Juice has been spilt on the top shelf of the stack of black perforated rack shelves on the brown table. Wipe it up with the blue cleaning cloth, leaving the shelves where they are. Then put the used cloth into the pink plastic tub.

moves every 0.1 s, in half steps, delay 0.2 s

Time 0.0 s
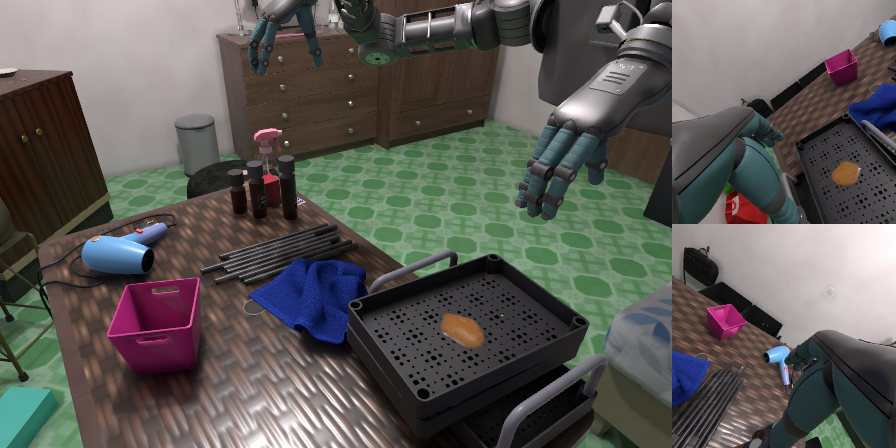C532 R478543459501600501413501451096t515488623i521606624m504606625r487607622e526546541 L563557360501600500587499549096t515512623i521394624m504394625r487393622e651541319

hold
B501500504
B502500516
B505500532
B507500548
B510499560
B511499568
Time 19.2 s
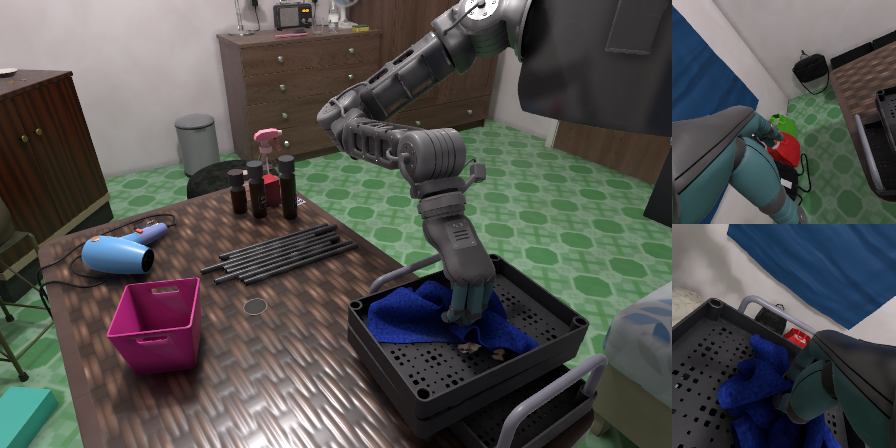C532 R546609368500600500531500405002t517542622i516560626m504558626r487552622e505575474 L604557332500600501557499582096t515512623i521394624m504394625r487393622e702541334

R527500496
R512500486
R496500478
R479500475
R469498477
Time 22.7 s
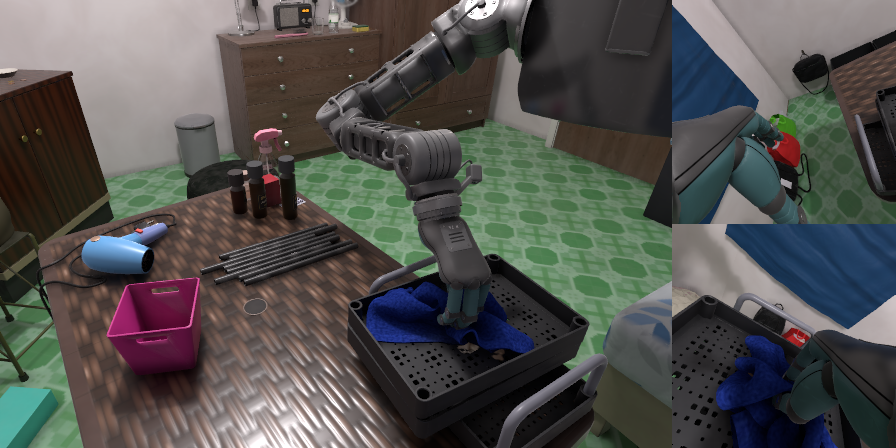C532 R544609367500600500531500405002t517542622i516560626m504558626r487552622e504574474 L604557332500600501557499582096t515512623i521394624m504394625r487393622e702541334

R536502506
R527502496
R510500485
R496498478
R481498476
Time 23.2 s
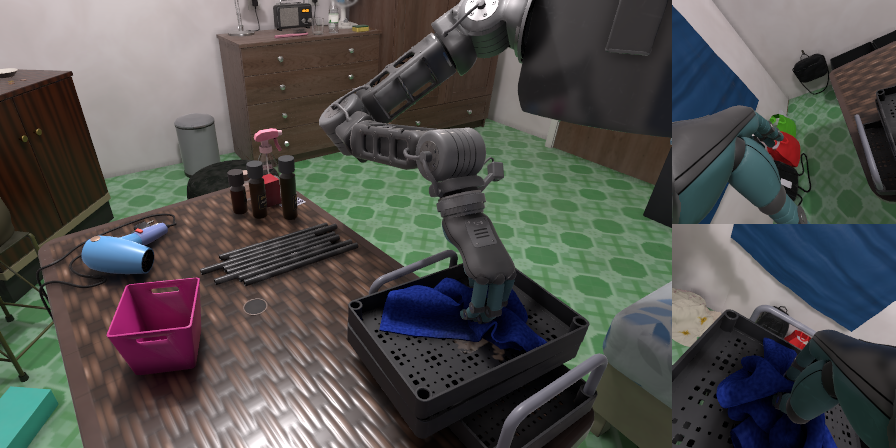C532 R551609368500600500531500405002t517542622i516560626m504558626r487552622e506577472 L604557332500600501557499582096t515512623i521394624m504394625r487393622e702541334

R469500477
R461500479
R460500485
R466500495
R475500505
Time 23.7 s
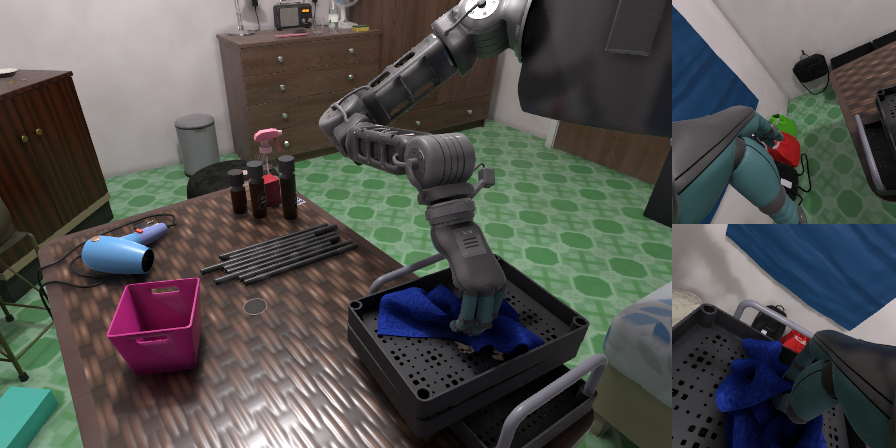C532 R544609362500600500531500405002t517542622i516560626m504558626r487552622e505575469 L604557332500600501557499582096t515512623i521394624m504394625r487393622e702541334

R488500514
R503500520
R519500524
R530500525
R539500521
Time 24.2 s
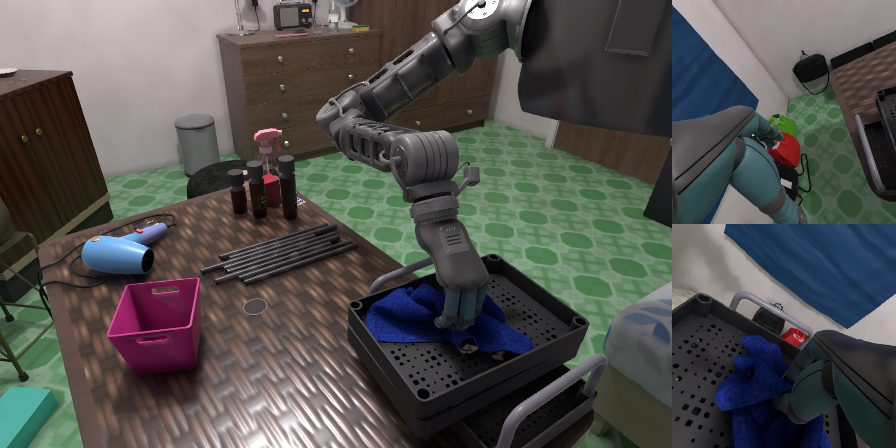C532 R542609366500600500531500405002t517542622i516560626m504558626r487552622e504574473 L604557332500600501557499582096t515512623i521394624m504394625r487393622e702541334

R540502515
R536502506
R525500495
R510500485
R497500480
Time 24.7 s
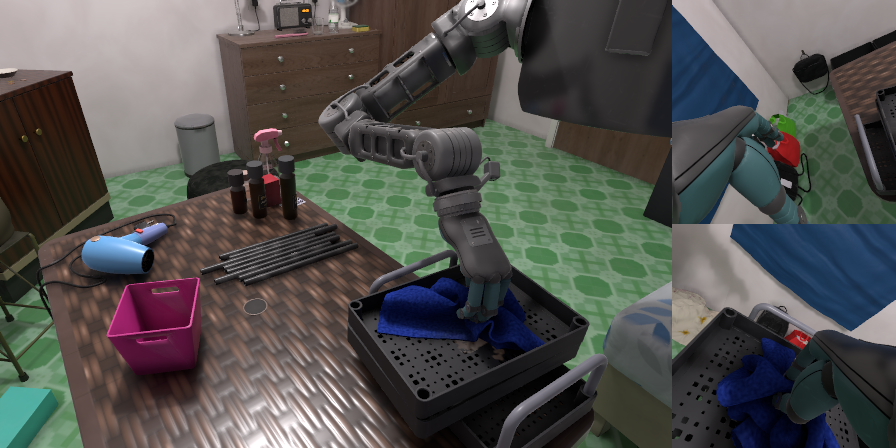C532 R551609369500600500531500405002t517542622i516560626m504558626r487552622e506577473 L604557332500600501557499582096t515512623i521394624m504394625r487393622e702541334

R481500476
R470498475
R461498479
R460500485
R465500497
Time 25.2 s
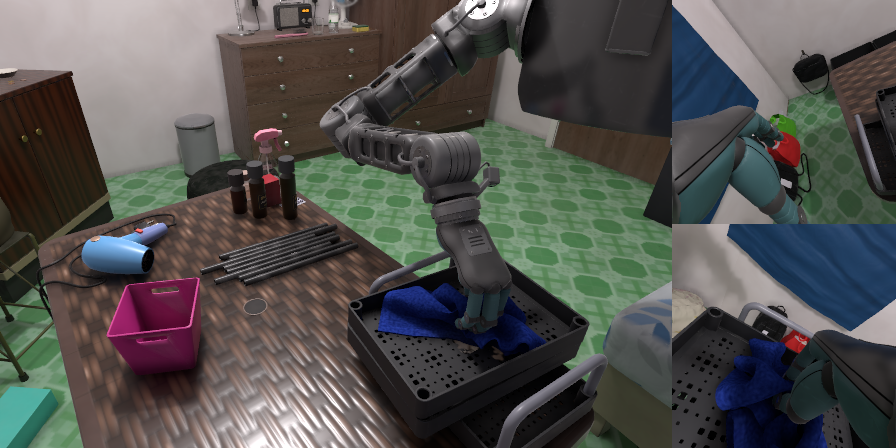C532 R546609363500600500531500405002t517542622i516560626m504558626r487552622e506576469 L604557332500600501557499582096t515512623i521394624m504394625r487393622e702541334

R475500505
R488500514
R503500520
R519500524
R531502523
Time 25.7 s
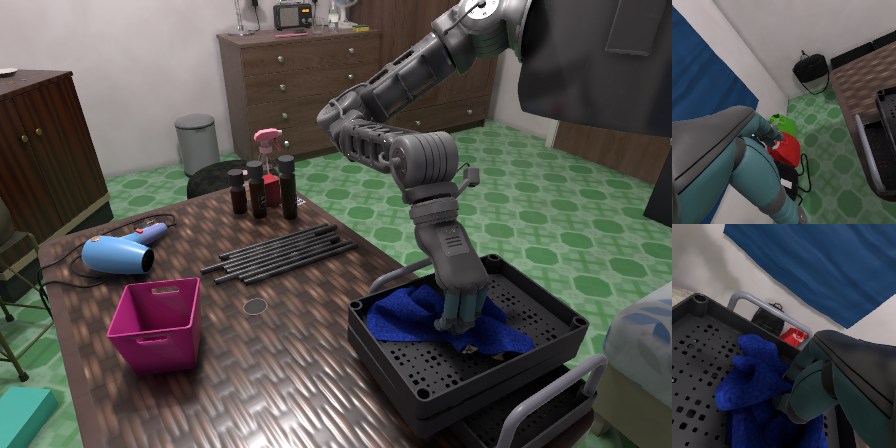C532 R541609365500600500531500405002t517542622i516560626m504558626r487552622e504575472 L604557332500600501557499582096t515512623i521394624m504394625r487393622e702541334

R539502521
R540500515
R534500505
R525500495
R512500486
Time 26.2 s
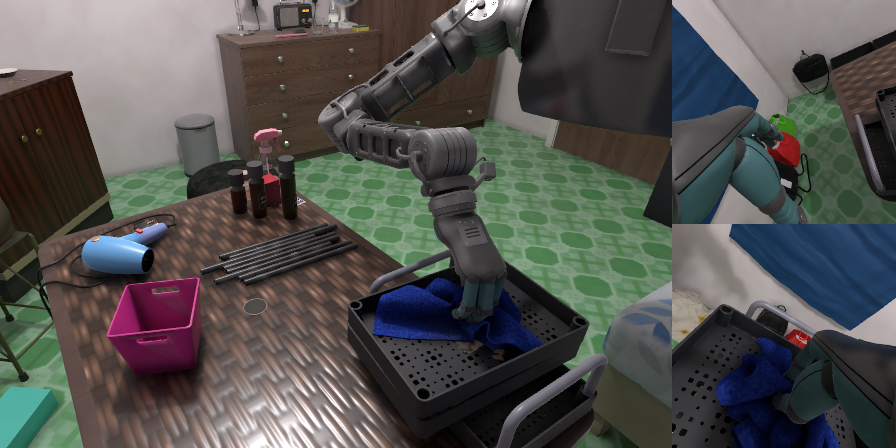C532 R549609369500600500531500405002t517542622i516560626m504558626r487552622e506576474 L604557332500600501557499582096t515512623i521394624m504394625r487393622e702541334

R497500480
R481500476
R470498475
R461498479
R460500485
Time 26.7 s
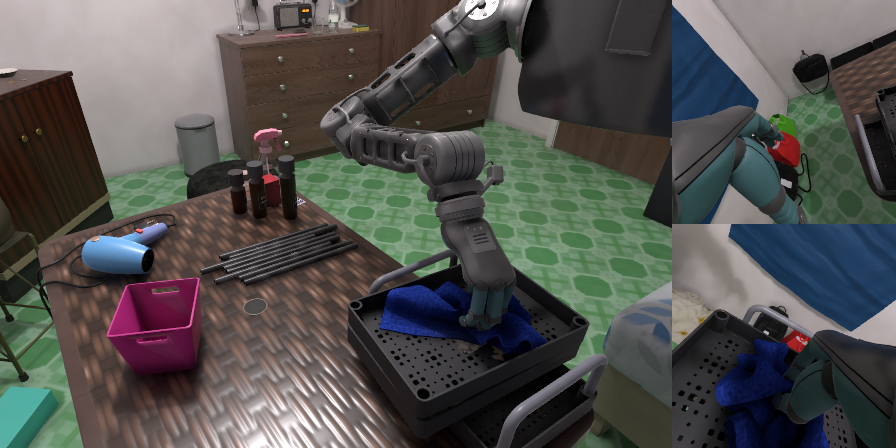C532 R548609364500600500531500405002t517542622i516560626m504558626r487552622e506577470 L604557332500600501557499582096t515512623i521394624m504394625r487393622e702541334

R465502497
R474500506
R488500514
R503500520
R519502524
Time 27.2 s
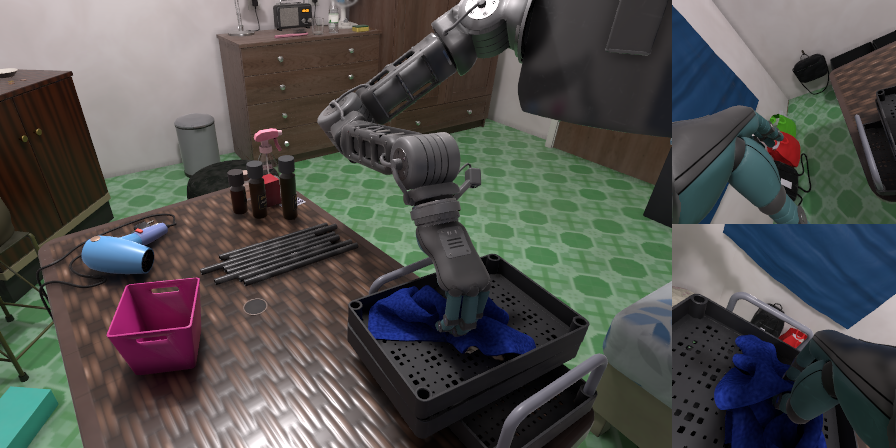C532 R540609364500600500531500405002t517542622i516560626m504558626r487552622e505575471 L604557332500600501557499582096t515512623i521394624m504394625r487393622e702541334

R531500523
R539500521e502500505
R540500515
R534500505
R527502496
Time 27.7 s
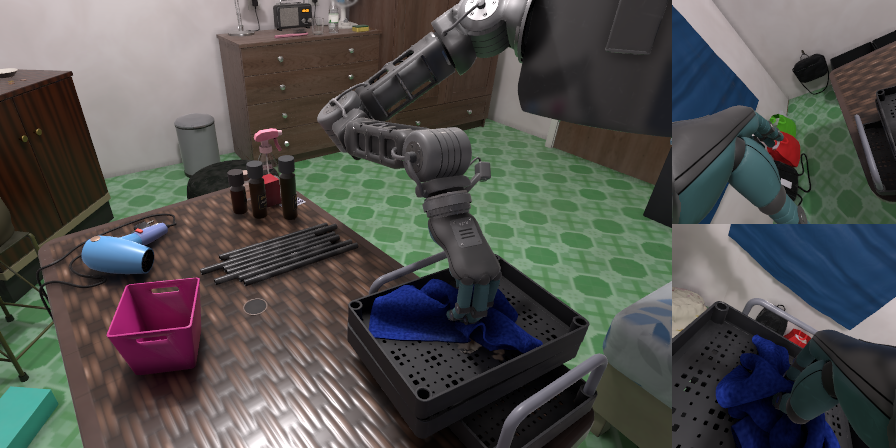C532 R548609369500600499531500405002t517542622i516560626m504558626r487552622e505575474 L604557332500600501557499582096t515512623i521394624m504394625r487393622e702541334

R512500486
R498500478
R479500475
R469498477
R461498479
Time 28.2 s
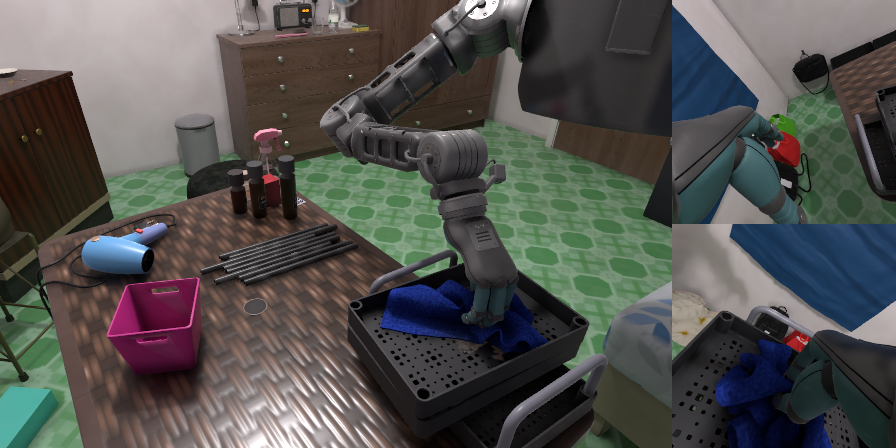C532 R550609365500600500531500405002t517542622i516560626m504558626r487552622e506576470 L604557332500600501557499582096t515512623i521394624m504394625r487393622e702541334

R460500485
R466500495
R477500506
R494500515
R512500520
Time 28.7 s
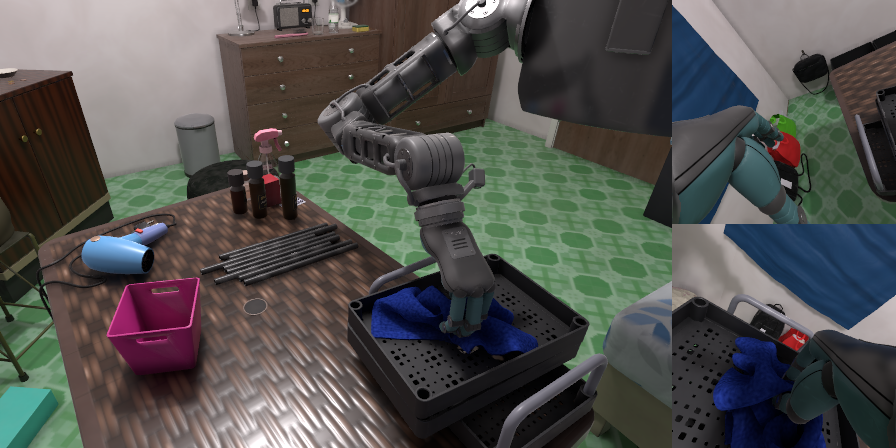C532 R541609363500600500531500405002t517542622i516560626m504558626r487552622e505575471 L604557332500600501557499582096t515512623i521394624m504394625r487393622e702541334

R524500518
R526502512
R519500503
R511500497
hold
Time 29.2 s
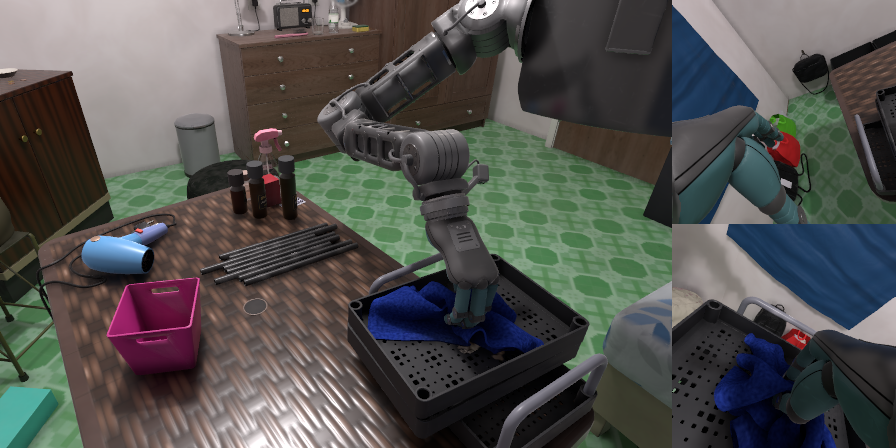C532 R545609366500600500531500405002t517542622i516560626m504558626r487552622e505575473 L604557332500600501557499582096t515512623i521394624m504394625r487393622e702541334

hold
hold
R498472499
R498442499
R496412500500504500500
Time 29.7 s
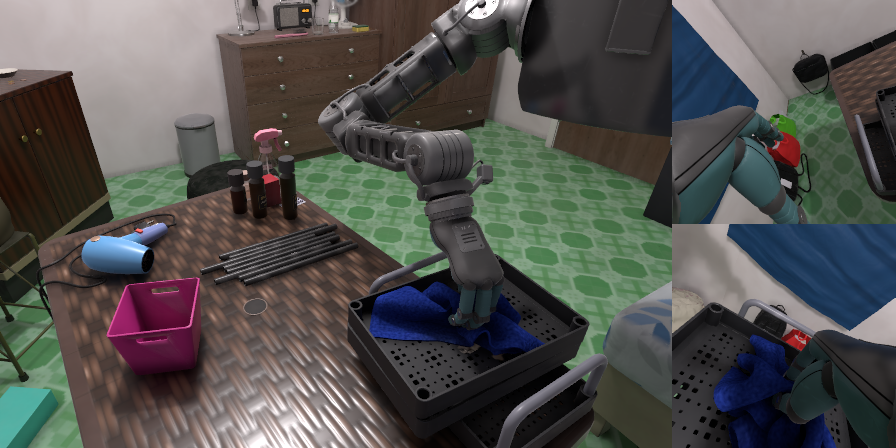C532 R546607366500600500531500405002t517542622i516560626m504558626r487552622e505575472 L604557332500600501557499582096t515512623i521394624m504394625r487393622e702541334

R491400500500508500500
R478394499500516500500
R462398500500522500500
R436420497502524501500
R416448496500524500500
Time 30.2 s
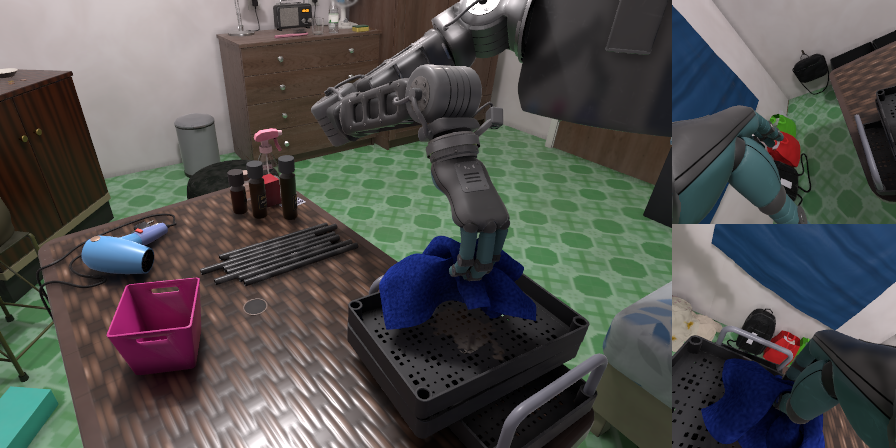C532 R541582365500600499521499402002t517542622i516560626m504559626r487552622e501567466 L604557332500600501557499582096t515512623i521394624m504394625r487393622e702541334

R405472494501528498500
R403486495500532500500
R396496494500530500500
R390498493500528500500
R386498493500526500500
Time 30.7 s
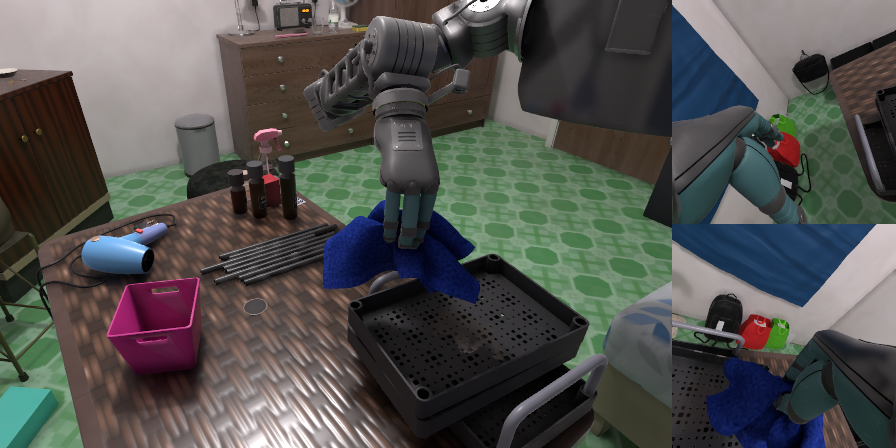C532 R517575364500600500496500400002t516542622i517560626m504559626r487552622e498562470 L604557332500600501557499582096t515512623i521394624m504394625r487393622e702541334

R386498493499526502500e491482509
R386498493499526502500m501488494
R385496495499526502500
R386496493500524500500
R386496493500526500500
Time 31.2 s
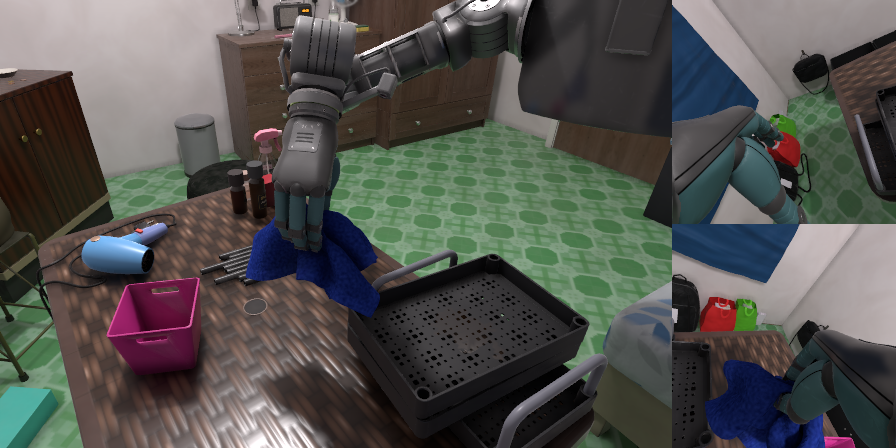C532 R487574362500600500473500404002t516542622i517560626m504559626r487552622e496558471 L604557332500600501557499582096t515512623i521394624m504394625r487393622e702541334

R386498493499526502500
R386498493499526502500
R386498493499526502500
R393498492499524502500
R432498495499516502500
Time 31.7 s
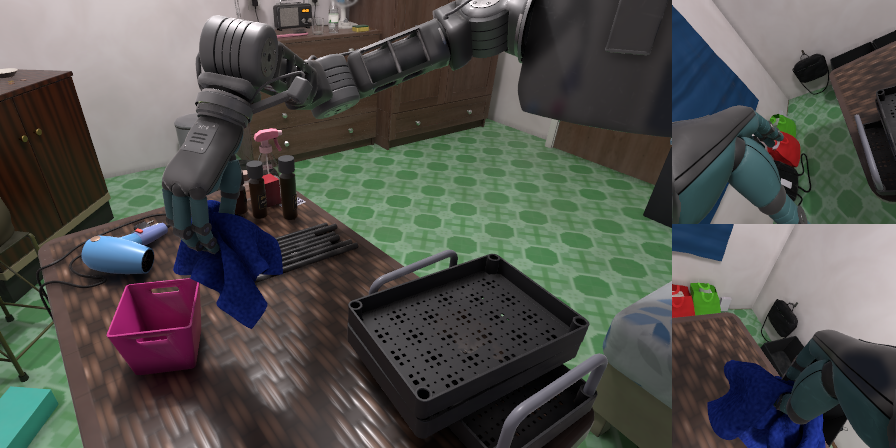C532 R457574361501600500452500412002t516542622i517560626m504559626r487553622e496554464 L604557332500600501557499582096t515512623i521394624m504394625r487393622e702541334

hold
hold
R502502501
hold
hold
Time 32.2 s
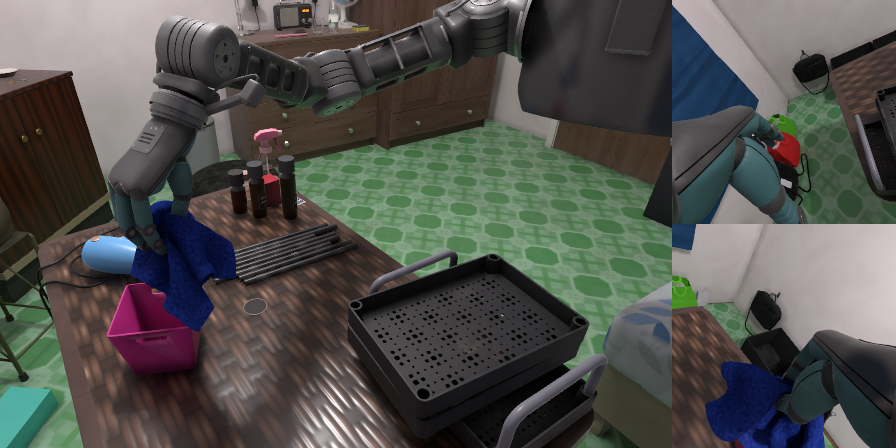C532 R449574360500600500446500416002t516542622i517560626m504559626r487553622e496552460 L604557332500600501557499582096t515512623i521394624m504394625r487393622e702541334

hold
hold
hold
hold
hold
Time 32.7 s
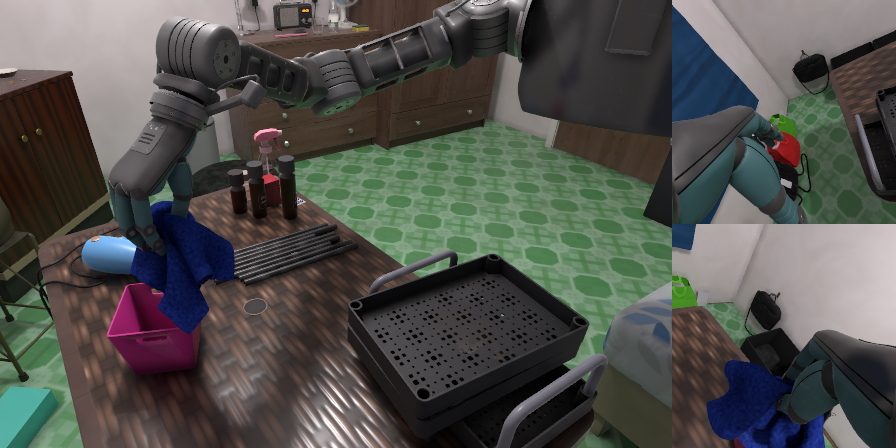C532 R449574360500600500446500416002t516542622i517560626m504559626r487553622e496552460 L604557332500600501557499582096t515512623i521394624m504394625r487393622e702541334

hold
hold
hold
hold
hold
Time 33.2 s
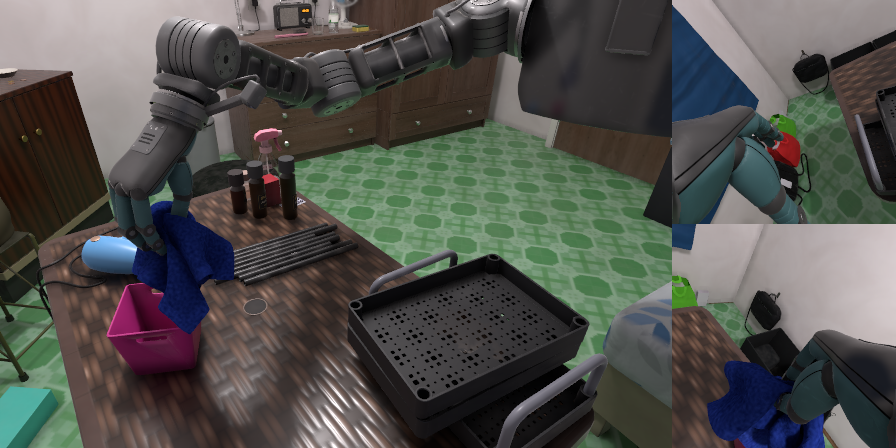C532 R449574360500600500446500416002t516542622i517560626m504559626r487553622e496552460 L604557332500600501557499582096t515512623i521394624m504394625r487393622e702541334

hold
hold
R494530503500502500500
R487560507500504500500
R482576513
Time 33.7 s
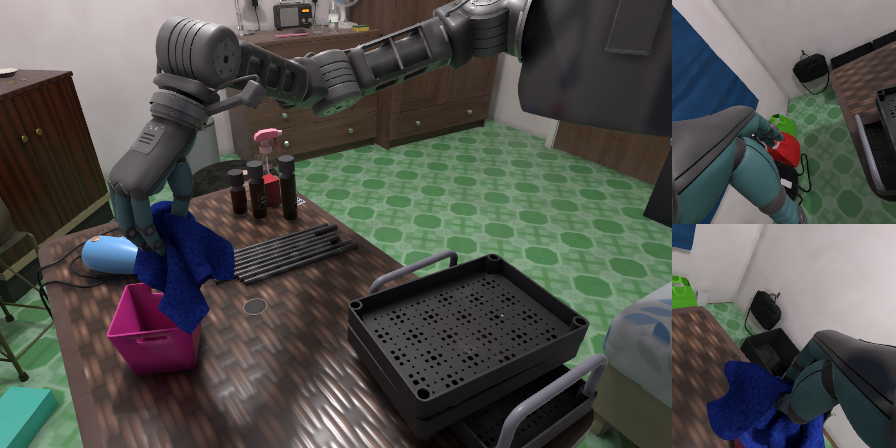C532 R448575360500600500446499416002t516542622i517560626m504559626r487553622e496553461 L604557332500600501557499582096t515512623i521394624m504394625r487393622e702541334

R478570515500504500500
R472564519
R468558521e500508516
R466554525
R466554525
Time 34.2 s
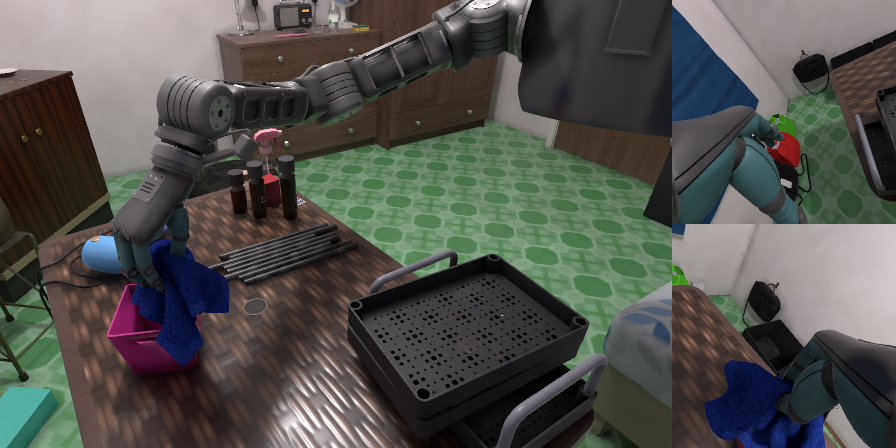C532 R442593365500600500444500417002t516542622i517560626m504559626r487553622e497558464 L604557332500600501557499582096t515512623i521394624m504394625r487393622e702541334

R472556521
R479556514
R486558509
R493558505
R496556503
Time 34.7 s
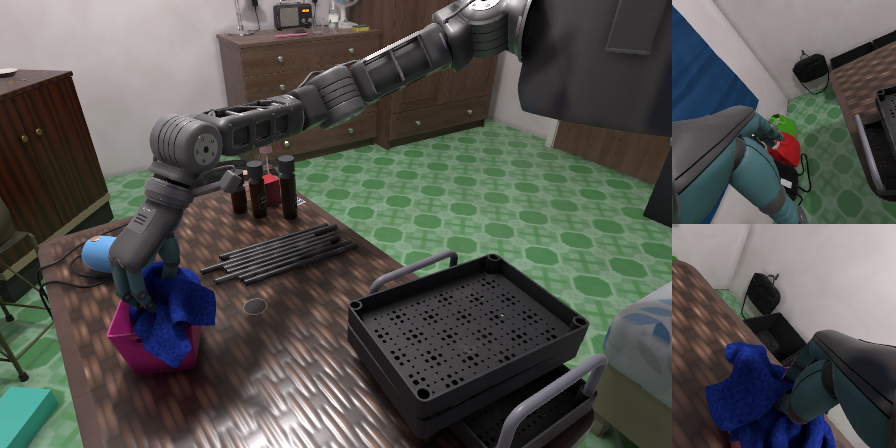C532 R436608369500600500444500417002t516542622i517560626m504559626r487553622e498561465 L604557332500600501557499582096t515512623i521394624m504394625r487393622e702541334

R497554501
R497546501
R498540499
R500536500
R500534500
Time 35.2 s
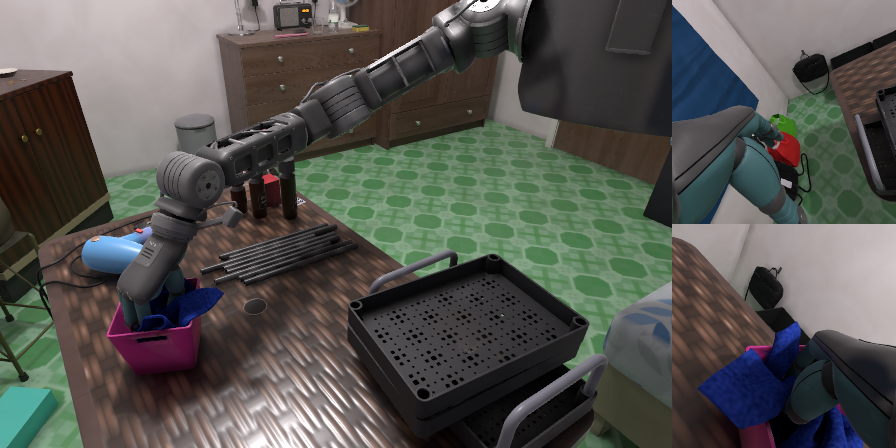C532 R435621370500600500444500417002t516542622i517560626m504559626r487553622e501565463 L604557332500600501557499582096t515512623i521394624m504394625r487393622e702541334

R500522500
hold
hold
hold
hold
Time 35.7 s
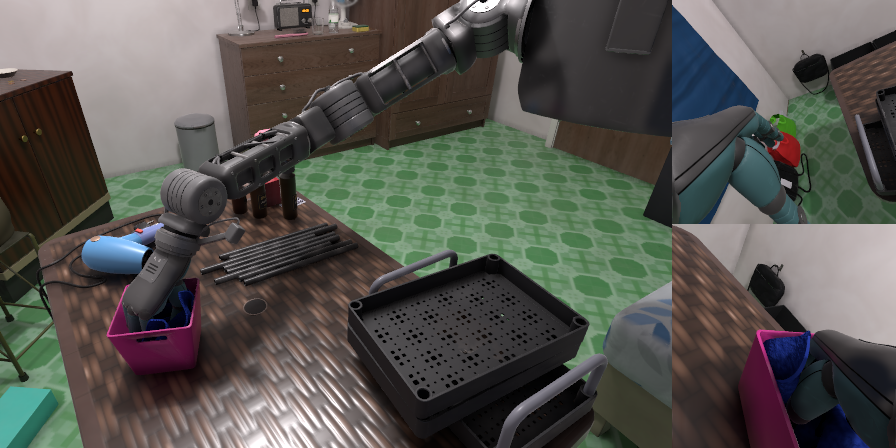C532 R435625370500600500444500417002t516542622i517560626m504559626r487553622e502566462 L604557332500600501557499582096t515512623i521394624m504394625r487393622e702541334

hold
R502498501t502519491i503482493m501492496r500502500
R501496503t501502499i504493497m501499498r500507500
R501496503t499490502i504501499m500504499r500510500
R502494501t498485502i502507499m500508499r501509499
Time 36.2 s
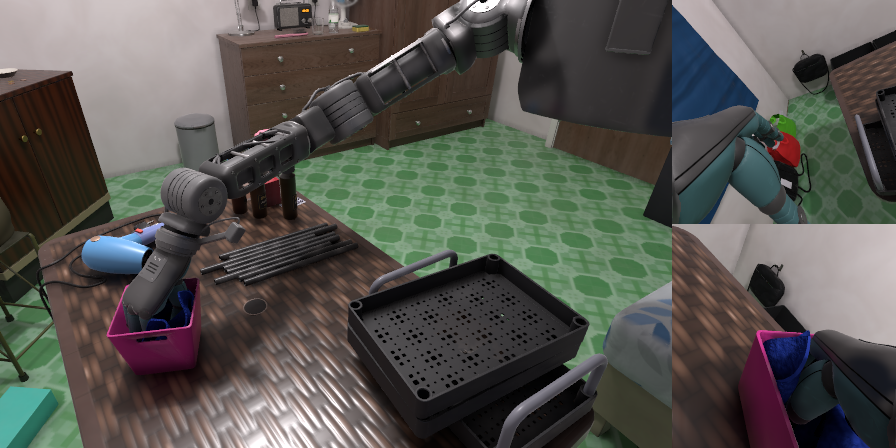C532 R435625370500600500444500417003t517542622i519560626m504559626r487555622e501566462 L604557332500600501557499582096t515512623i521394624m504394625r487393622e702541334

R502492501t498486502i501506500m500506500r500508499
R500490500t499487500i501510500m500508500r500508500
R500486500t500494500i500506500r500507500
R500482500t500495500i500506500m500505500r500506500
R500478500t500496500i500505500m500505500r500506500
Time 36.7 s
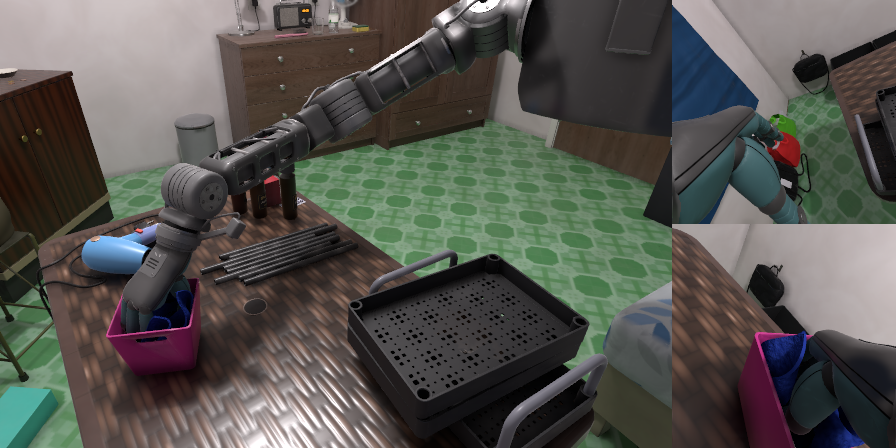C532 R435623370500600500444500417031t515523624i521569625m504569625r487569622e501566463 L604557332500600501557499582096t515512623i521394624m504394625r487393622e702541334

R500474500
R500470500t500496500i500504500m500504500r500504500
R500464500r500503500
R500458500t500495500i500505500m500505500r500505500
R500452500
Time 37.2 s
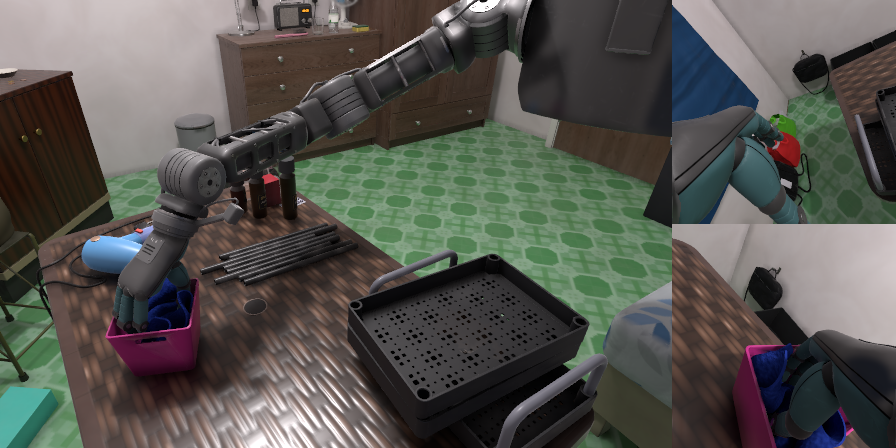C532 R435616370500600500444500417042t515518624i521576625m504576625r487576621e500564465 L604557332500600501557499582096t515512623i521394624m504394625r487393622e702541334

R500444500t500494500i500505500m500505500r500505500
R500434500t500484500i500515500m500515500r500515500
R500424500t501478500i499522500m500524500r500526500
R501420503t501480500i499520500m500522500e485468506
R503420504t500486498m500514499
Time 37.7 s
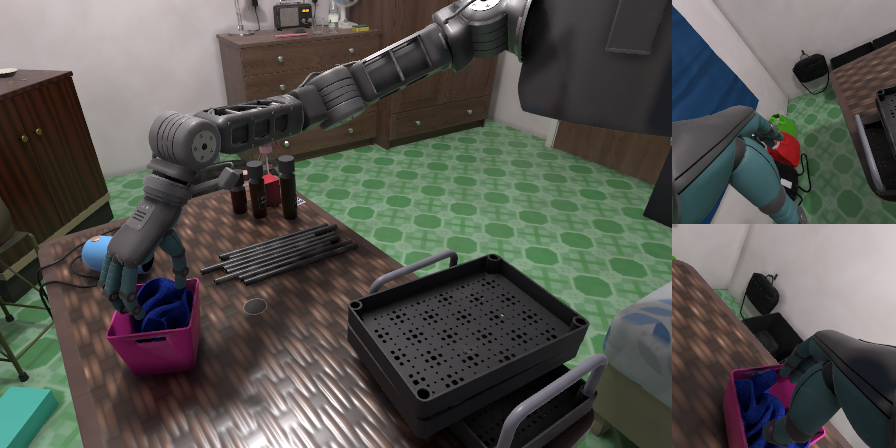C532 R435600370500600500443500417076t515502625i521593626m504593626r487594622e497560466 L604557332500600501557499582096t515512623i521394624m504394625r487393622e702541334

R513424509i500505499m500505500r500504500
R523430517
R535438528
R545448538
R552456542
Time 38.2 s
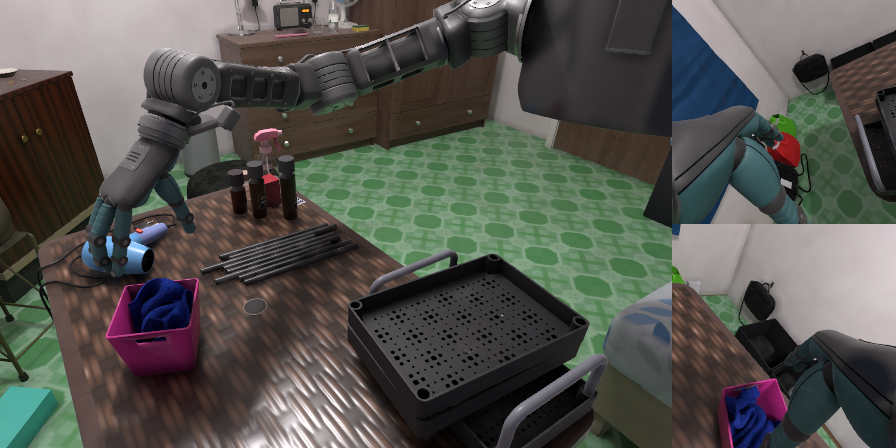C532 R439581374500600500443500418096t515488623i521606624m504606625r487607622e494554472 L604557332500600501557499582096t515512623i521394624m504394625r487393622e702541334

R552464539
R532478524
R513492509
hold
hold
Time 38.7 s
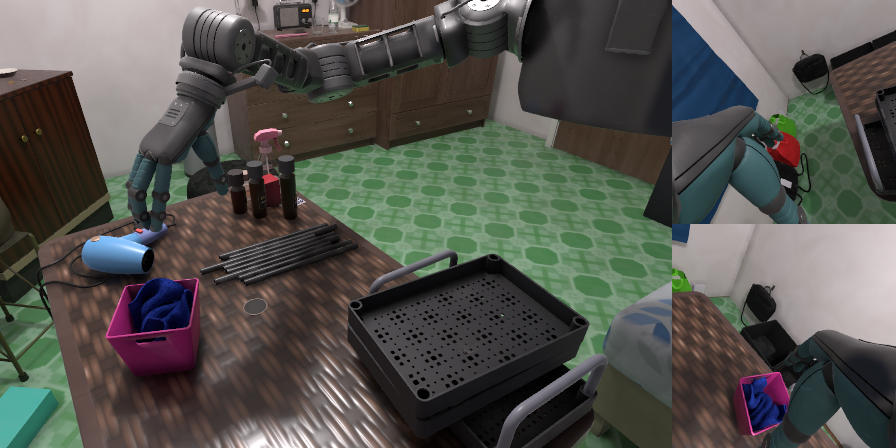C532 R449573381500600500443500418096t515488623i521606624m504606625r487607622e494552482 L604557332500600501557499582096t515512623i521394624m504394625r487393622e702541334

hold
hold
hold
hold
hold
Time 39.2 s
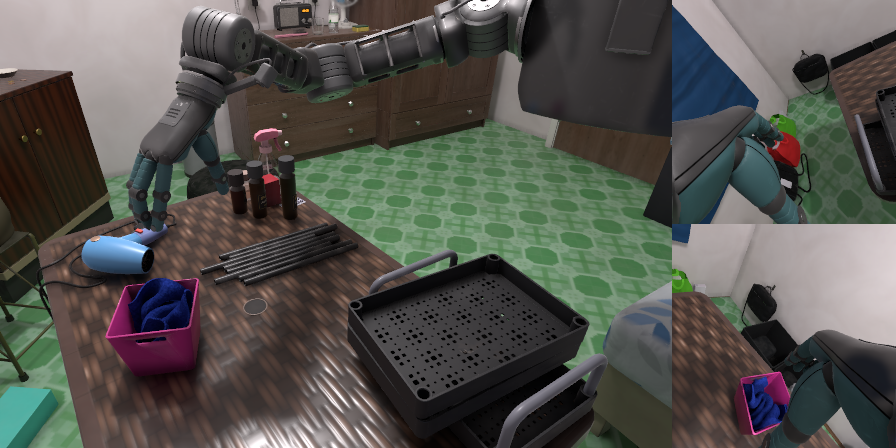C532 R449573381500600500443500418096t515488623i521606624m504606625r487607622e494552482 L604557332500600501557499582096t515512623i521394624m504394625r487393622e702541334

hold
hold
hold
hold
hold
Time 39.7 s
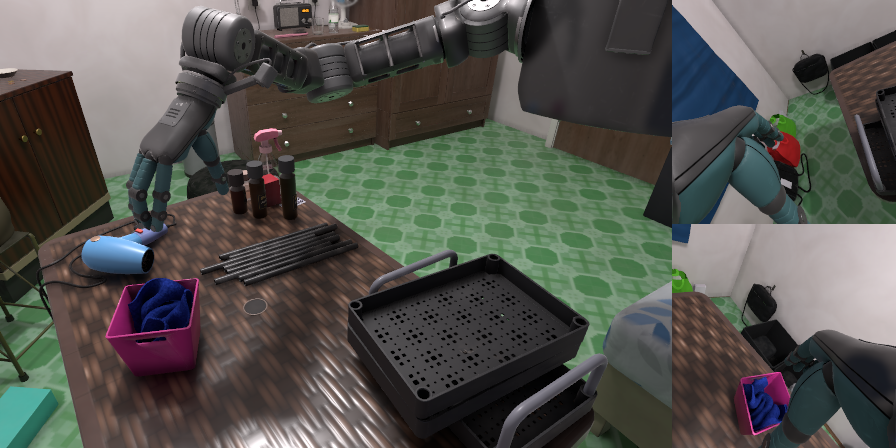C532 R449573381500600500443500418096t515488623i521606624m504606625r487607622e494552482 L604557332500600501557499582096t515512623i521394624m504394625r487393622e702541334

hold
hold
hold
hold
hold
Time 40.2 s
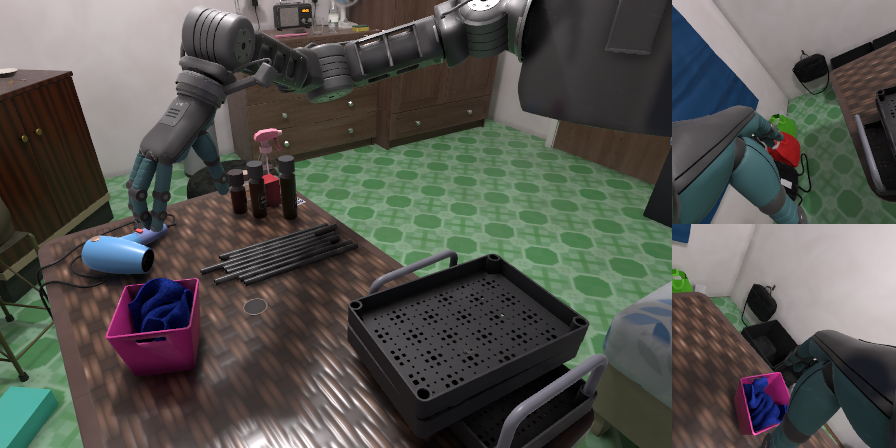C532 R449573381500600500443500418096t515488623i521606624m504606625r487607622e494552482 L604557332500600501557499582096t515512623i521394624m504394625r487393622e702541334

hold
hold
hold
hold
hold
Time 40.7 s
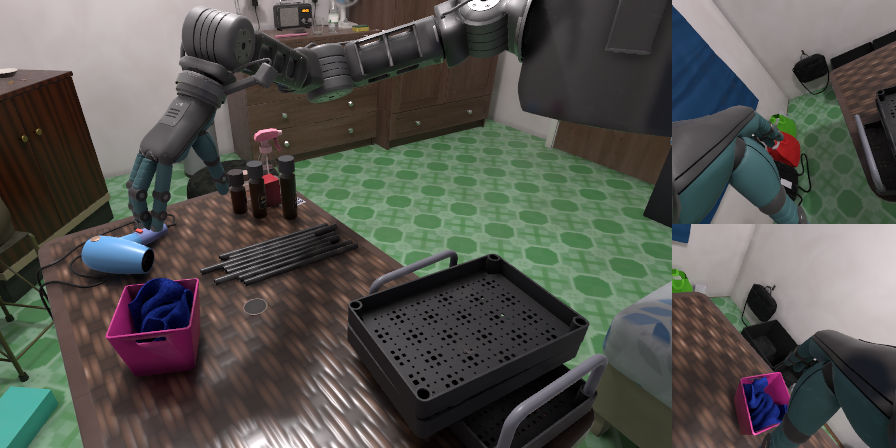C532 R449573381500600500443500418096t515488623i521606624m504606625r487607622e494552482 L604557332500600501557499582096t515512623i521394624m504394625r487393622e702541334

done
